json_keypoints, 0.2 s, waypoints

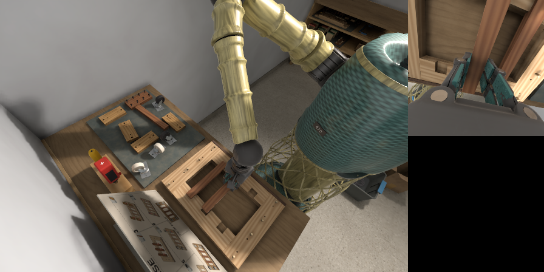R 566 44 941, 0 0 -100, 42 -91 0, 29. Base. Camera 821 259 1652, -25 -52 -81, -94 33 8
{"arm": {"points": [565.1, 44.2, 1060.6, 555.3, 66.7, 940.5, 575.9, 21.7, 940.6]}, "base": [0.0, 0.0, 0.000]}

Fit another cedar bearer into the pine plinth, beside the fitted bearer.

{"arm": {"points": [565.4, 43.6, 1051.4, 561.6, 53.0, 931.4, 569.9, 34.9, 931.4]}}
